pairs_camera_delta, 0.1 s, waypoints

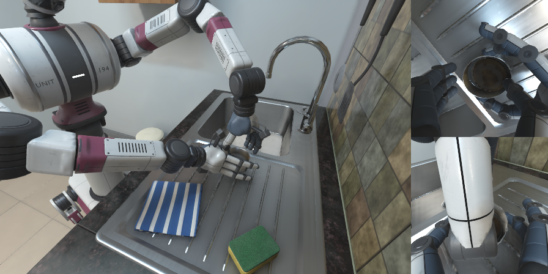R 102 68 647, 80 8 60, 48 51 -71, 77, tips 0 -49 145, 23 78 145, 0 46 146, -23 78 145. L 114 46 642, 3 80 59, -86 32 -39, 79, tips 0 50 145, 23 -46 146, 0 -47 146, -23 -47 146. Camera 1375, 0 -81 -58

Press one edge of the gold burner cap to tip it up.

R: position x=+0 y=-1 z=+0 grip=-15 thumb thumb_x=+0 thumb_y=+29 thumb_z=-4 index index_x=+0 index_y=+0 index_z=+0 middle middle_x=+0 middle_y=-44 middle_z=-11 ring ring_x=+0 ring_y=+0 ring_z=+0 | L: position x=+5 y=+2 z=+5 rotation rx=+0.1 ry=-0.1 rz=+0.1 grip=-12 thumb thumb_x=+0 thumb_y=-2 thumb_z=+0 index index_x=+0 index_y=+0 index_z=+0 middle middle_x=+0 middle_y=+1 middle_z=+0 ring ring_x=+0 ring_y=+1 ring_z=+0
